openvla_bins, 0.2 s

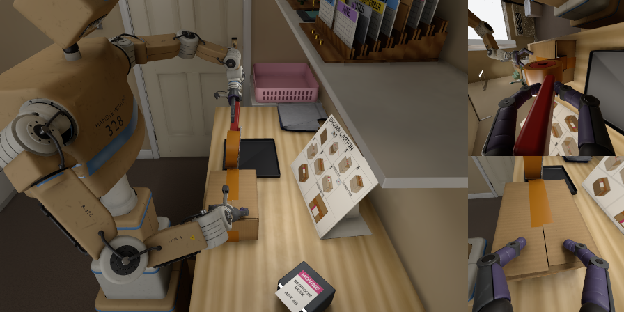R -9 178 1011, 16 2 99, 98 9 -16, 62, tips 0 -41 146, 0 38 146. L -6 -143 1233, -5 93 -36, 2 36 93, 16, tips 0 19 146, 0 -13 145. Base. Camera 872, -2 -80 -60

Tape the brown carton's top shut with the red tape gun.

128 128 128 128 128 128 130 128 128 128 128 129 129 128 136 132 127 129 128 1 128 128 128 128 127 129 128 128 128
